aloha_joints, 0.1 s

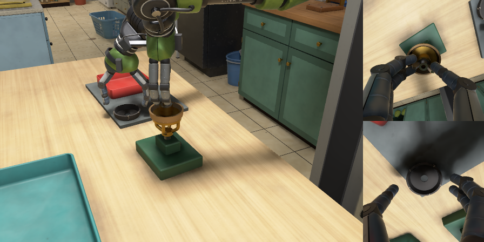R joints -15 26 45 -33 -41 -127, 644 -109 872, 0 0 -100, -95 32 0, 93, tips 0 -55 146, 12 55 147, -12 55 146. L joints -4 25 66 39 -103 76, 588 118 979, 0 0 -100, -39 -92 0, 25, tips 0 21 145, 12 -20 147, -12 -21 147. Torso joints 820. Base. Camera 748 782 1292, -25 -84 -49, -96 29 -1
[-0.069, 0.430, 1.156, 0.676, -1.794, 1.321, 0.20, 0.000, 0.021, 0.145, 0.012, -0.020, 0.147, -0.012, -0.021, 0.147, -0.265, 0.454, 0.793, -0.571, -0.718, -2.221, 0.74, 0.000, -0.055, 0.146, 0.012, 0.055, 0.147, -0.012, 0.055, 0.146, 0.820, 0.000, 0.000, 0.000]

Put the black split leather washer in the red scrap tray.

[-0.061, 0.406, 1.257, 0.696, -1.815, 1.420, 0.52, 0.000, 0.049, 0.144, 0.012, -0.041, 0.147, -0.012, -0.043, 0.146, -0.266, 0.501, 0.650, -0.640, -0.637, -2.133, 0.74, 0.000, -0.056, 0.146, 0.012, 0.055, 0.147, -0.012, 0.055, 0.147, 0.820, 0.000, 0.000, 0.000]
